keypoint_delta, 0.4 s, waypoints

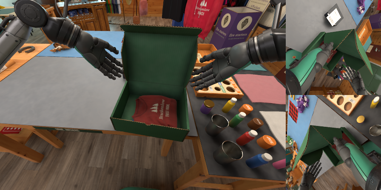R 132 191 312, -95 17 26, 27 88 38, 30, tips 56 104 74, 27 144 96, 4 153 102, -18 145 98, -40 123 85. L -55 188 349, 98 18 -10, 11 -88 -46, 30, tips 55 -104 74, 26 -144 96, 4 -154 101, -18 -145 97, -40 -123 85. Base. Head 6 40. Camera 503, -1 73 68, 100 1 0

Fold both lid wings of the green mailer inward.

R505480529502510507502503498t500500500i500498502m500500500r500500500l500500500 L504480529500509507497503498t500500500i500500499m500501501r500500500l500500500 B500500500
